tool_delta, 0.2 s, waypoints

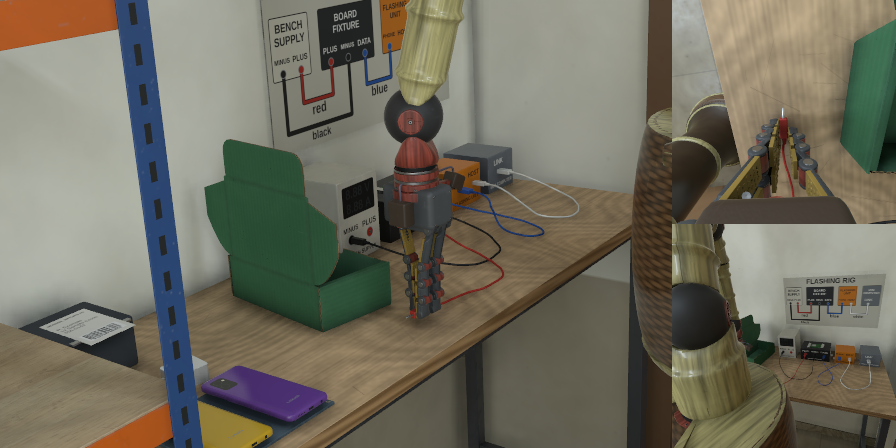R 86 582 1410, 0 100 0, -71 0 70, 10. Camera 617, -2 31 95, 100 7 0

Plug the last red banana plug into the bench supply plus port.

R495505466501499517490
